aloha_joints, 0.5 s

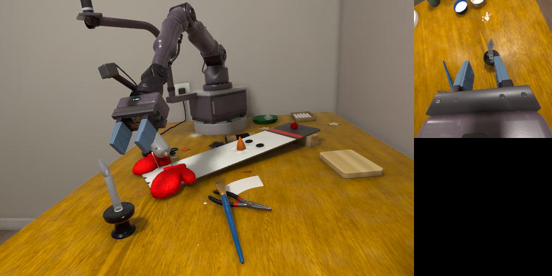R joints 57 63 7 65 26 -1 -29, 415 -535 902, 52 -60 -61, -79 -61 -7, 42. Camera 856 -661 1023, -80 54 -28, 58 81 -10
[0.987, 1.105, 0.116, 1.134, 0.461, -0.013, -0.500, 0.45]

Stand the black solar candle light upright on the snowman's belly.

[1.072, 1.191, 0.238, 1.057, 0.389, -0.111, -0.539, 0.45]
